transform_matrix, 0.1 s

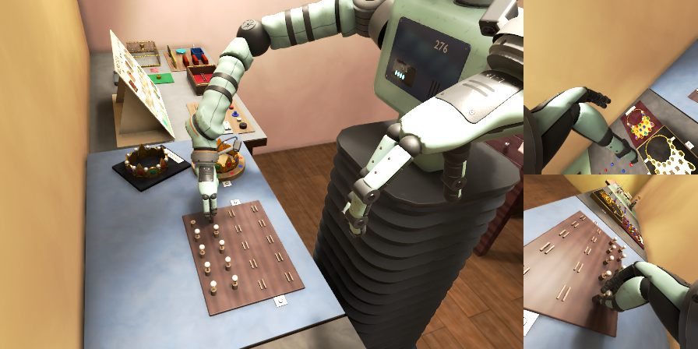R 478 -100 46, 0 0 -100, 29 96 0, 3, tips 13 32 105, 20 47 105, 5 48 105. L 420 373 462, 0 0 -100, -100 0 0, 81, tips 13 10 103, 18 -89 104, 3 -90 105. Base. Camera 615 533 651, -31 -73 -61, -94 34 6
right matrix: -0.958 0.285 0.000 0.478 0.285 0.958 0.001 -0.100 0.001 0.001 -1.000 0.046; gripper: 0.003; thumb: 0.013 0.032 0.105; index: 0.020 0.047 0.105; middle: 0.005 0.048 0.105
left matrix: 0.001 -1.000 0.001 0.420 -1.000 -0.001 -0.001 0.373 0.001 -0.001 -1.000 0.462; gripper: 0.081; thumb: 0.013 0.010 0.103; index: 0.018 -0.089 0.104; middle: 0.003 -0.090 0.105
base: 0.000 0.000 0.000

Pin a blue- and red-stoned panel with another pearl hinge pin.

right matrix: -0.977 0.213 0.003 0.474 0.213 0.977 0.002 -0.109 -0.002 0.003 -1.000 0.080; gripper: 0.001; thumb: 0.013 0.033 0.104; index: 0.020 0.046 0.105; middle: 0.005 0.047 0.105
left matrix: 0.001 -1.000 0.000 0.420 -1.000 -0.001 -0.001 0.373 0.001 0.000 -1.000 0.462
